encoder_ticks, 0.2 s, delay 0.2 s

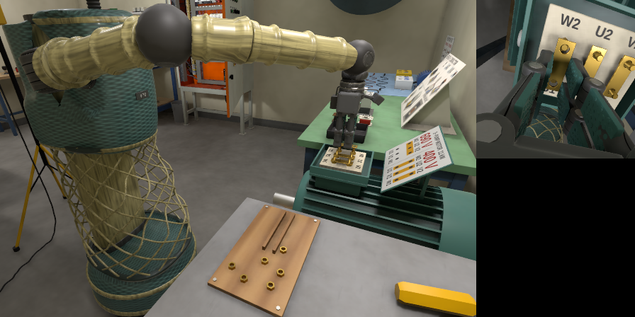R joints 102 9 71 63 108 81 51, 912 70 101, 0 -1 -100, -2 -100 1, 17. Torso joints 579. Base. Camera 978 -737 420, -42 79 -44, 89 45 -3
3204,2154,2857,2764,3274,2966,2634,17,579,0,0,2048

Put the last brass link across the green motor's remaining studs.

3202,2154,2855,2765,3273,2963,2634,8,579,0,0,2048
